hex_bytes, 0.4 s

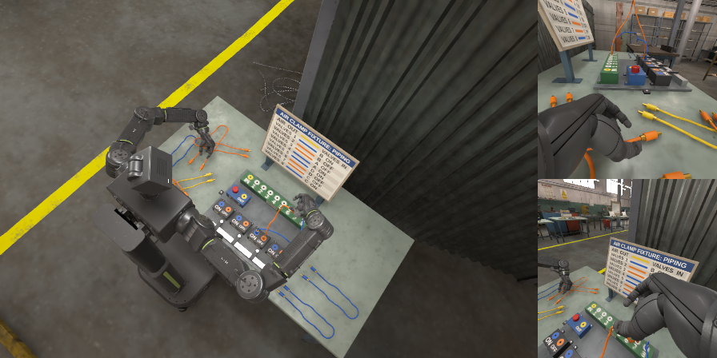R 214 1218 464, -53 82 22, 39 0 92, 14, tips 12 21 104, 13 58 105, 6 36 63, -9 34 55, -18 33 50. L -180 1615 868, -30 71 -64, -91 0 42, 14, tips 13 -20 105, 13 -58 106, 6 -36 62, -8 -34 55, -18 -33 50. Base. Camera 1652, 9 90 42, 100 -10 0

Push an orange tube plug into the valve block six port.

8037F9801800800800D5080080080080080080080080080080080080080080080084F7989E07F1800806D30800800800800800800800800800800800800800800800800800800
